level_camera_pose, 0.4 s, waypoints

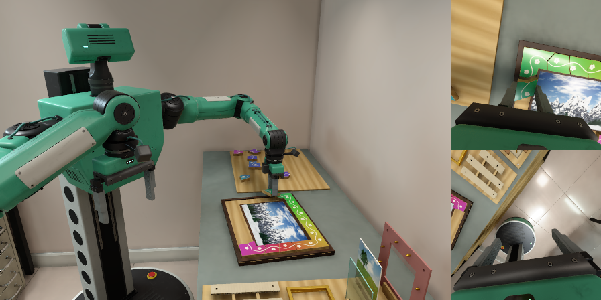R -214 346 604, -1 100 -1, -60 -1 -80, 110. L 177 582 1122, 0 100 0, 15 0 -99, 38. Base. Camera 638, -1 35 94, 100 1 0
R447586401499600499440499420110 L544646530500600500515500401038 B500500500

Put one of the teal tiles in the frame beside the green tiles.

L544646530500600500515500401028
